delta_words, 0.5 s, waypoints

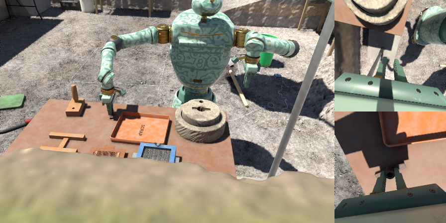R -291 842 1154, 0 100 0, -5 0 -100, 24. L 410 649 1142, 0 100 -1, 11 1 99, 20. Base. Camera 863, 1 59 81, 100 -2 0

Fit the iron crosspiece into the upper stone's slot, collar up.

R right 24 up 86 near 4 cw 12 close 24 L right 0
